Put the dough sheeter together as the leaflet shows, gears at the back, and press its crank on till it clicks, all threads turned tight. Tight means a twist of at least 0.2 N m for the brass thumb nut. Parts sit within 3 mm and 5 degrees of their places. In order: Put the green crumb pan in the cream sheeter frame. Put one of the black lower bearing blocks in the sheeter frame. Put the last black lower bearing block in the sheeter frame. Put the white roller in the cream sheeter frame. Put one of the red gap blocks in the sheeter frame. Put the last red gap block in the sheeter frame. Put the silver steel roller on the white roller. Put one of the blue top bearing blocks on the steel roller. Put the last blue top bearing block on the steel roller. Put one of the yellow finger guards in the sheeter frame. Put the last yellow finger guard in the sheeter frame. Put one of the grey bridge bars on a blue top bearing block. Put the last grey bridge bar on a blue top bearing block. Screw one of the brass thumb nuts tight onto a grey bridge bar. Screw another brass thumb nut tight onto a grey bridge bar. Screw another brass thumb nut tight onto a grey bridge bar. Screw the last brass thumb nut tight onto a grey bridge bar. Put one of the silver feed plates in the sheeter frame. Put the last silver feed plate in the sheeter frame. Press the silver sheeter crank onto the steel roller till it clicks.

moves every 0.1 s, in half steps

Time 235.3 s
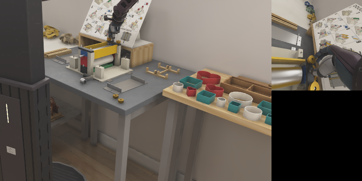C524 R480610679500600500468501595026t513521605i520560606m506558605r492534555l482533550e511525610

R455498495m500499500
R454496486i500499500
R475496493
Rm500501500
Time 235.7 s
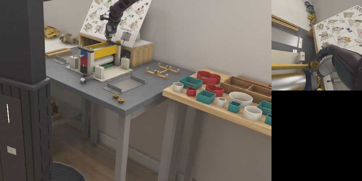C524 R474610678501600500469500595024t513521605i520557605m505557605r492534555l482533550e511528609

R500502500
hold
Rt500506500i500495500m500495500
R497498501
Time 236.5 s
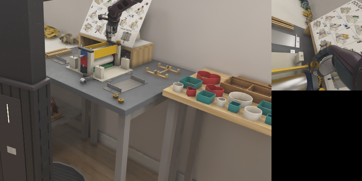C524 R474610678500600499482501598019t512522605i520554605m505554605r492534555l482533550e511532607

R498498499501538498500t504526490i498490496m499490495r500500497
R499498502501538498500t504518495i499493498m499493498l501501498
R499498502502536501500t506519494i498492498m500491497r500500498l501500498
R501498503500536500500t506521492i498491497m500490496r500500498l500500498e492512505
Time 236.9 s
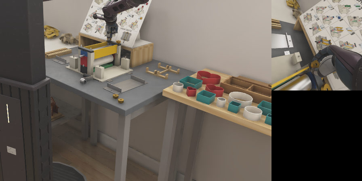C524 R473610678500600500509500600017t510524604i520553605m505555605r492534552l483533547e510538606

R501498503501536498500t507524491i498491497m500488495r500500498l500500498
R502498501501538498500r500500498l500500498
R502498501501538498500t508524491r500500498
R504498500498538499500t509523491r500501498l500501498
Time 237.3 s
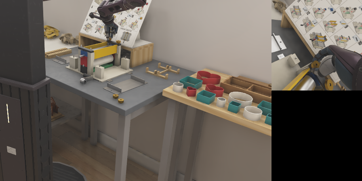C524 R473610678500600500534500594016t508524604i520551605m506556605r492534550l482533545e507541608

R504498500498530499500
R504498500501516498500t511523491m498487494
R504498500501506498500
Rt512524491m498486494r500501499l500501499
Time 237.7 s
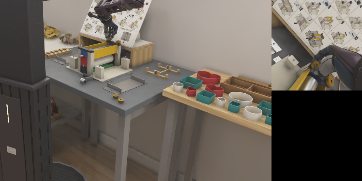C524 R473610678500600500546500589016t509525604i520551605m506556605r492535548l482534543e505543609

hold
R504498500500504500500
R507498498499514497500
R507498498499524497500
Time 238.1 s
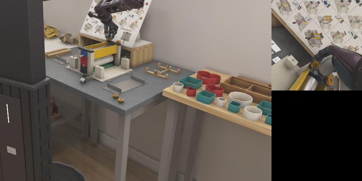C524 R474610678500600500550500587016t510524604i521552605m505555605r492536547l482535543e505543609

R506498500499528497500e490502515
R504498500500528500500t511524490i497490496m500489495
R505498498500520500500
hold
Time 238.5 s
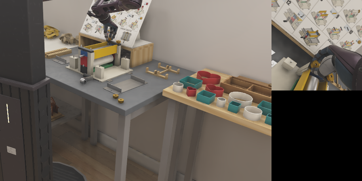C524 R474610678500600500564500577016t510524604i521552605m505554605r492536547l482535543e503545612

hold
R499498497500500500500t512524491r499501499
hold
hold
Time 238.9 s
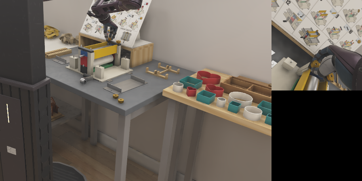C524 R473610678499600500564500577016t511525604i522552605m505555605r491536547l482535542e503545612

hold
R496498499500500500500t513524490i496489496
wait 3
R496498499500500500500
hold
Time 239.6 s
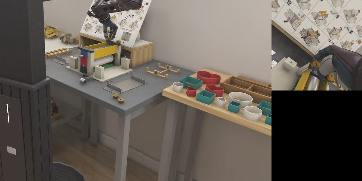C524 R473610678499600500563500578017t512525604i521553605m505556605r491536547l482535542e503545612

hold
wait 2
R501498498t508513496i498494498m500492497
R504498500499506497500t501501500i500499500m500499500
R507498498t500498500i500502500m500502500
